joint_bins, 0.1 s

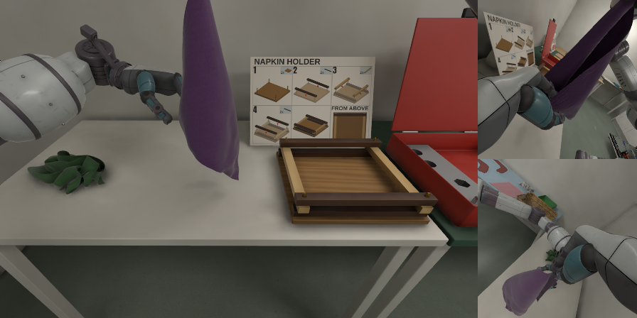R joints 147 15 -66 64 122 -95 -36, 735 81 480, 0 0 -100, -17 99 0, 0, tips 17 48 154, 31 57 153, 6 63 156. L joints 115 44 -67 76 147 -88 -2, 729 139 223, -80 -42 -43, -47 88 0, 15, tips 22 -41 154, 30 -77 155, 6 -76 154. Torso joints 267. Base. Head 0 35. Camera 269 0 432, 81 0 -58, 0 -100 0

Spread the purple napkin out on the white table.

128 128 128 128 128 128 128 0 128 128 128 128 128 128 128 128 128 128 128 128 128 128 128 128 14 128 127 128 128 129 128 128 129 128 128 128 128 128 128 128
